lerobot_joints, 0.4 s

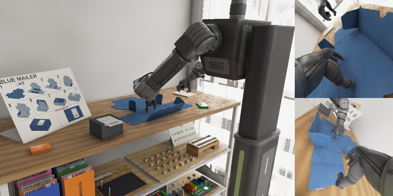R joints 30 47 -38 84 90 -58 -52, 518 -229 82, 0 14 -99, 48 87 13, 28, tips 13 11 90, 13 68 91, 5 37 62, -8 34 56, -18 33 50. L joints 38 19 -51 70 66 -57 -47, 529 43 13, 0 0 -100, -28 96 0, 47, tips 12 0 104, 12 -82 105, 5 -37 63, -8 -34 55, -17 -33 50. Torso joints 798. Base. Camera -535 965 487, 74 -62 -27, -64 -77 2
{"right_j1.pos": 30.4, "right_j2.pos": 46.6, "right_j3.pos": -38.2, "right_j4.pos": 83.8, "right_j5.pos": 89.7, "right_j6.pos": -58.1, "right_j7.pos": -51.7, "right_grip.pos": 35, "right_thumb_x.pos": 12.8, "right_thumb_y.pos": 11.3, "right_thumb_z.pos": 90.4, "right_index_x.pos": 13.3, "right_index_y.pos": 67.8, "right_index_z.pos": 91.3, "right_middle_x.pos": 5.2, "right_middle_y.pos": 36.7, "right_middle_z.pos": 62.1, "right_ring_x.pos": -8.3, "right_ring_y.pos": 33.8, "right_ring_z.pos": 55.5, "right_little_x.pos": -17.6, "right_little_y.pos": 33.2, "right_little_z.pos": 49.9, "left_j1.pos": 38.2, "left_j2.pos": 19.5, "left_j3.pos": -51.3, "left_j4.pos": 69.9, "left_j5.pos": 66.4, "left_j6.pos": -57.5, "left_j7.pos": -47.1, "left_grip.pos": 59, "left_thumb_x.pos": 12.4, "left_thumb_y.pos": 0.5, "left_thumb_z.pos": 103.8, "left_index_x.pos": 12.4, "left_index_y.pos": -82.4, "left_index_z.pos": 104.5, "left_middle_x.pos": 5.0, "left_middle_y.pos": -36.7, "left_middle_z.pos": 62.6, "left_ring_x.pos": -8.3, "left_ring_y.pos": -33.7, "left_ring_z.pos": 55.3, "left_little_x.pos": -17.5, "left_little_y.pos": -32.5, "left_little_z.pos": 50.1, "t1.pos": 797.5, "forward.pos": 0.0, "left.pos": 0.0, "turn_left.pos": 0.0}

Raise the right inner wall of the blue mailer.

{"right_j1.pos": 28.3, "right_j2.pos": 40.6, "right_j3.pos": -38.2, "right_j4.pos": 69.4, "right_j5.pos": 88.9, "right_j6.pos": -52.6, "right_j7.pos": -65.3, "right_grip.pos": 35, "right_thumb_x.pos": 13.0, "right_thumb_y.pos": 11.4, "right_thumb_z.pos": 89.6, "right_index_x.pos": 13.3, "right_index_y.pos": 67.8, "right_index_z.pos": 91.3, "right_middle_x.pos": 5.2, "right_middle_y.pos": 36.7, "right_middle_z.pos": 62.2, "right_ring_x.pos": -8.3, "right_ring_y.pos": 33.8, "right_ring_z.pos": 55.6, "right_little_x.pos": -18.2, "right_little_y.pos": 33.2, "right_little_z.pos": 49.9, "left_j1.pos": 37.5, "left_j2.pos": 18.7, "left_j3.pos": -51.1, "left_j4.pos": 67.4, "left_j5.pos": 67.5, "left_j6.pos": -55.9, "left_j7.pos": -49.7, "left_grip.pos": 40, "left_thumb_x.pos": 12.3, "left_thumb_y.pos": -8.9, "left_thumb_z.pos": 103.7, "left_index_x.pos": 12.5, "left_index_y.pos": -72.2, "left_index_z.pos": 106.2, "left_middle_x.pos": 5.3, "left_middle_y.pos": -36.7, "left_middle_z.pos": 62.5, "left_ring_x.pos": -8.5, "left_ring_y.pos": -34.1, "left_ring_z.pos": 55.7, "left_little_x.pos": -18.0, "left_little_y.pos": -32.6, "left_little_z.pos": 50.2, "t1.pos": 796.5, "forward.pos": 0.0, "left.pos": -0.1, "turn_left.pos": 0.0}
